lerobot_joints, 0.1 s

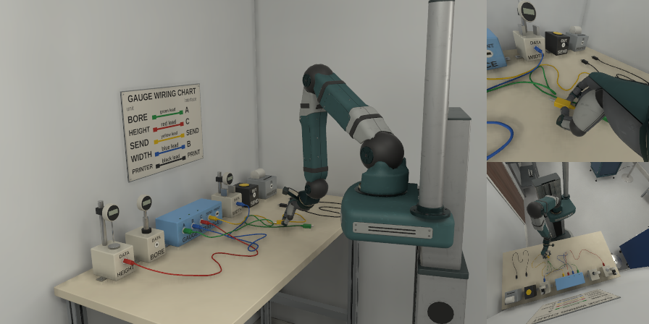R joints 43 50 135 -51 44, 413 -286 23, 49 11 -87, 23 -97 0, 4, tips 19 32 107, 18 59 108, 7 44 65. Torso joints 699. Base. Camera 9 1314 626, 32 -92 -22, -95 -32 -3
{"j1.pos": 43.4, "j2.pos": 49.8, "j3.pos": 134.6, "j4.pos": -50.7, "j5.pos": 43.9, "grip.pos": 4, "thumb_x.pos": 18.8, "thumb_y.pos": 32.4, "thumb_z.pos": 107.1, "index_x.pos": 18.2, "index_y.pos": 58.6, "index_z.pos": 108.0, "middle_x.pos": 6.5, "middle_y.pos": 43.5, "middle_z.pos": 65.0, "t1.pos": 698.7, "forward.pos": 0.0, "left.pos": 0.0, "turn_left.pos": 0.0}

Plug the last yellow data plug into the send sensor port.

{"j1.pos": 43.4, "j2.pos": 45.6, "j3.pos": 136.3, "j4.pos": -48.2, "j5.pos": 43.8, "grip.pos": 0, "thumb_x.pos": 20.5, "thumb_y.pos": 52.4, "thumb_z.pos": 94.9, "index_x.pos": 22.2, "index_y.pos": 40.7, "index_z.pos": 96.0, "middle_x.pos": 6.5, "middle_y.pos": 43.5, "middle_z.pos": 63.8, "t1.pos": 698.6, "forward.pos": 0.0, "left.pos": 0.0, "turn_left.pos": 0.0}
